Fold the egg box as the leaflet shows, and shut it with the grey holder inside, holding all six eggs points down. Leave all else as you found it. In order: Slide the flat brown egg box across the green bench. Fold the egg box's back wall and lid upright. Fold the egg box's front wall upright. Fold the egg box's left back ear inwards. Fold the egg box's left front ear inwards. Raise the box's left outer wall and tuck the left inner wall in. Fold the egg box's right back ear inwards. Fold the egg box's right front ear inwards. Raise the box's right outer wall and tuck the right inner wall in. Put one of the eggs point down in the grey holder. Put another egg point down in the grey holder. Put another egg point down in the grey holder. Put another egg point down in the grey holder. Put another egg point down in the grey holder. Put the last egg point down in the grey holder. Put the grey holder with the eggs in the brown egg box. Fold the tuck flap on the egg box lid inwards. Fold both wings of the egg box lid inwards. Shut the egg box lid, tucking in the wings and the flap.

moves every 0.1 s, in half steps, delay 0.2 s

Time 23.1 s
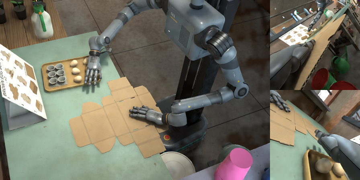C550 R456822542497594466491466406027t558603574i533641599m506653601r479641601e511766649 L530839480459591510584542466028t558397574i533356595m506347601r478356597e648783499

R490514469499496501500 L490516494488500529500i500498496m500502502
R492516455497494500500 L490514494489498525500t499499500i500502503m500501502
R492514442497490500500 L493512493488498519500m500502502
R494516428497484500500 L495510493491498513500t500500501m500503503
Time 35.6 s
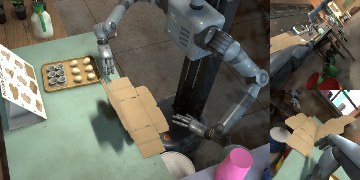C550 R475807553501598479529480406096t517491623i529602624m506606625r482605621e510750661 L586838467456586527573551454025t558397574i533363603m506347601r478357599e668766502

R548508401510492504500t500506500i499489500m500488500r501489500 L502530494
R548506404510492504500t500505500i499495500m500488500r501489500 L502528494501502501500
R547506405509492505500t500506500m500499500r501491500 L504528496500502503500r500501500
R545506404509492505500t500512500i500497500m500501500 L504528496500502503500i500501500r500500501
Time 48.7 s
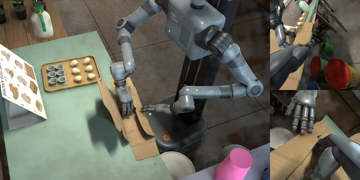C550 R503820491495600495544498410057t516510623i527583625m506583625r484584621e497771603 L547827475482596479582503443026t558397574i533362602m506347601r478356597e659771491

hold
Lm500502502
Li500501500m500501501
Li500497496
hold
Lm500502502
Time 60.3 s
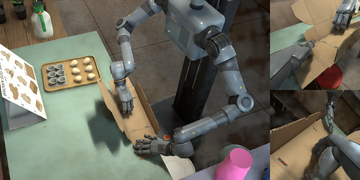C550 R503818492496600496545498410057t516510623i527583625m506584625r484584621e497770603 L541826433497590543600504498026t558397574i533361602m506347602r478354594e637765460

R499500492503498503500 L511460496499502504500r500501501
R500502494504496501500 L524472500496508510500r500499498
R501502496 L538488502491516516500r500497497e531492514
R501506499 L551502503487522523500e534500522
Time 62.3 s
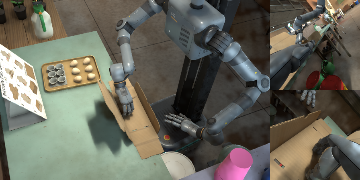C550 R503820490496600497547499412056t517510623i527582624m506584625r484584621e497770600 L574825461466591523575541448026t558397574i533361602m506347602r478356597e665764490

L499502499
hold
hold
Ri501508500
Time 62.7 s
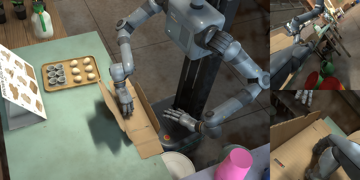C550 R503820490496600497547499412056t517510623i527582625m506584625r484584621e497770600 L573825466467591523575540448027t558397574i533360600m506347602r478356597e668762494

Rt499500500 L485504511500502500500i500501500
Ri501508500 L461506535500508497500i500497496
Ri501509500 L442506553498512496500
L438506558498514496500
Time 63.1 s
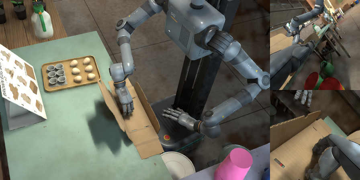C550 R503820490496600497547499412056t517510623i527582625m506584625r484584621e497770600 L571826468467592523574540447026t558397574i533362602m506347602r478356597e668763494

L440498543495510493500
Ri501509500 L443482516488506487500
L446476495481500486500i500501500
L445482484475494489500i500497496
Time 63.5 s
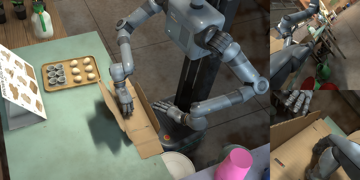C550 R503820490496600497547499412056t517510623i527583625m506584625r484584621e497770600 L559826478474594522572534439027t558397574i533360600m506347602r478356597e663765489

Rt500499501i501510500 L451494480471490493500
L461506484469486499500
L472516489469486502500
L484520494472486499500
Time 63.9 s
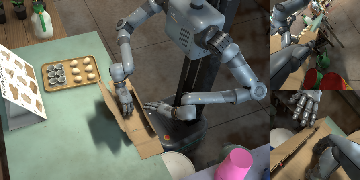C550 R503820490496600497547499412056t517511624i527583625m506584625r484584621e497770600 L549823475481598502577516438027t558397574i533360600m506347602r478356597e659765480

Rt500498500 L493522496476490494500i500501500
L497526497483494493500i500497496
Rt500498499i501511500 L500526497491498492500i500501500m500499499
R499524501 L500524497i501496494
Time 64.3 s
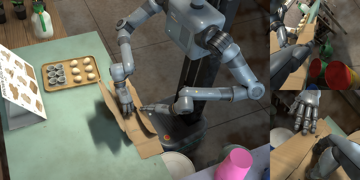C550 R503820490495600497547500412056t517511624i527583625m506584625r484584621e497770600 L546826474481596481581505442027t558397574i533361602m506346600r478353593e659768484

Lm500501501
Rt500501500 L499518499498500487500m500502502
Lm500503503r501505507
Lm500504504r501506507
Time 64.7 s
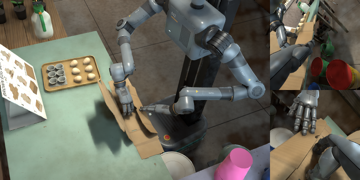C550 R503820490496600497547499412058t517509623i527583625m506584625r484584621e497770600 L546827473479596480582506443028t558397574i533361601m506344598r478352591e659768486

Ri501511499 L497518497i500501500r501507508
Li500497496m500502502r501507508
Lm500504503r501507508
Ri501510500 Lm500502501r501507508
L501520496m500503502r501507509
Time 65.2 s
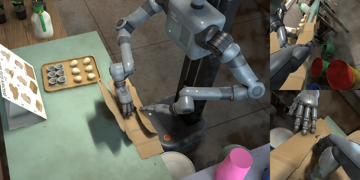C550 R503820490495600497547499412057t517510623i527584624m506584625r484584621e497770600 L546826474479596480581506442026t558397574i533362602m506346601r478354594e659768486

Lm500501499r501508509
Rt501499500i501509500 Li500501500m500502500
Li500497496m500500497r501507507
Lm500499497r501507508
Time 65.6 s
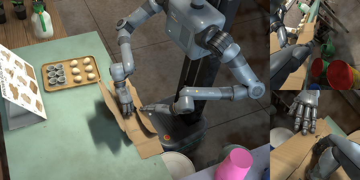C550 R503820490495600497547499412057t517511624i527585624m506584625r484584621e497770600 L546826474478596480581506442027t558397574i533360600m506347601r478354595e659768486

Lm500501498r501509510
Lm500501499r501510511
Rt501498500i501508501 Li500501500
Lm500501502r501511512
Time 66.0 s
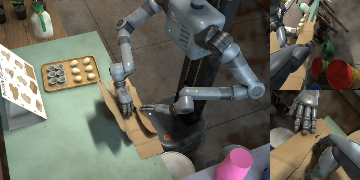C550 R503820490495600497547499412057t517510623i527585624m506584625r484584621e497770600 L546826474479596480581506442028t558397574i533360600m506345597r478353594e659768486

Li500497496m500500503r501511512
R501524499t499500500i501508500 Lm500501504r501511511
Rt499501500 Lm500501503
Lr501511511
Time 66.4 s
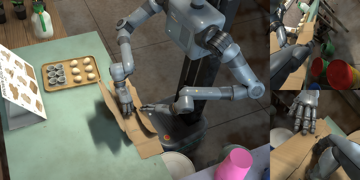C550 R503820490496600497547499412058t518509623i527584625m506584625r484584621e497770601 L546826474479596479582506442026t558397574i533363603m506346598r478354595e659768486

Lm500501502r501512512
Lm500501503r502513513
Li500501500
Ri501509499 Li500497496
Lm500500501
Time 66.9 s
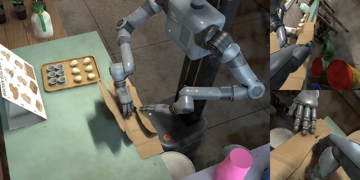C550 R503820490496600496547499412057t517510623i527583625m506584625r484584621e497770600 L546826474479596480581506442027t558397574i533360600m506346600r478354595e659768486

Lm500501501r502513513
R500522500506500502500 Lm500502502
Lm500501501r502514513
Li500501500m500501501
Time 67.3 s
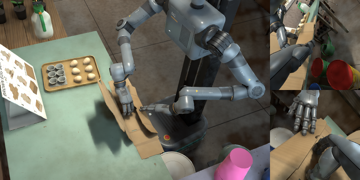C550 R503820490495600497547499412058t517510623i527584624m506584625r484584621e497770600 L546826474478596480581506442027t558397574i533360600m506347601r478355596e659768486

Li500497496m500500499
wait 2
Lm500499498
Ri501507501 Lm500499498
Li500501500m500499497
Li500497496m500499497
Lm500499497
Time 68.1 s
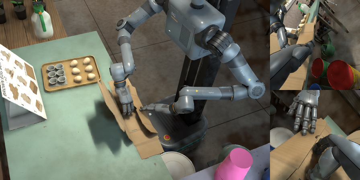C550 R503820490495600497547499412057t517510623i527584625m506584625r484584621e497770600 L545826474478595480581506442026t558397574i533360601m506348603r478357598e659768486

Lm500498496r501512512
Lm500498495
Li500501500m500497493r501511512
Lm500497493
Ri501508500 Lm500497493
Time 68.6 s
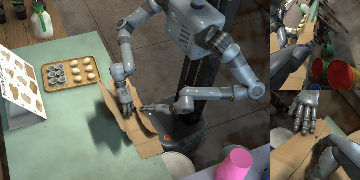C550 R503820490495600496547499412057t517510623i527583625m506584625r484584621e497770601 L546826474478595480581506442027t558397574i533360600m506346600r478355597e659768486

Li501495494m500499500r502516515
Lm500499501r502512511
Lm500503507r502516514
Lm500504506r502514512
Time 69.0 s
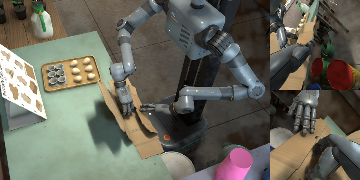C550 R503820490495600496547499412057t517510623i527584625m506584625r484584621e497770601 L546826474478595479581506442028t558397574i533361601m506343595r478356598e659768486

Ri501507499 Lr501511510
hold
Li500501500
Li500497496m500501502
